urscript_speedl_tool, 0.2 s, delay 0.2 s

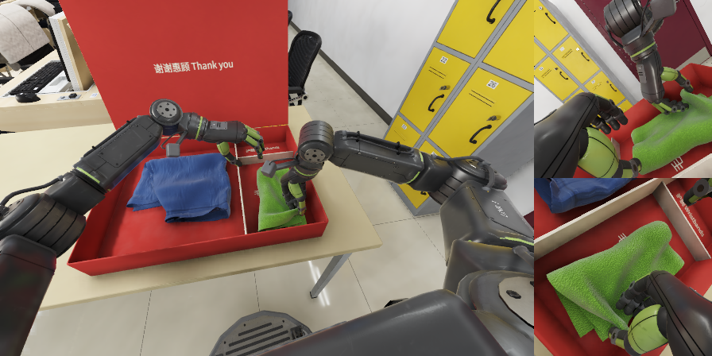R 81 477 310, 21 88 -42, -40 47 78, 25, tips 15 26 125, 21 67 125, 4 66 125, -12 67 122, -27 69 109. L -51 394 418, 43 90 4, -89 44 -9, 50, tips 15 -14 124, 21 -79 126, 4 -79 125, -13 -80 122, -27 -82 109. Base. Head -16 49. Camera 522, 0 75 66, 100 0 0

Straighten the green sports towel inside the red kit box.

speedl(in_tool([-0.002, 0.000, 0.000, 0.00, 0.01, 0.02]), a=5) # right
rq_move(208) # right
set_thumb([0.003, 0.052, -0.012]) # right
set_index([0.002, -0.014, -0.006]) # right
set_middle([0.000, -0.007, -0.002]) # right
set_ring([0.000, -0.025, 0.000]) # right
set_little([0.001, -0.018, 0.000]) # right
speedl(in_tool([0.000, 0.000, 0.000, 0.00, 0.00, 0.00]), a=5) # left
rq_move(122) # left
set_thumb([0.000, 0.000, 0.000]) # left
set_index([0.000, 0.000, 0.000]) # left
set_middle([0.000, 0.000, 0.000]) # left
set_ring([0.000, 0.000, 0.000]) # left
set_little([0.000, 0.000, 0.000]) # left
set_base([0.000, 0.000, 0.00])
set_head([0.00, 0.00])
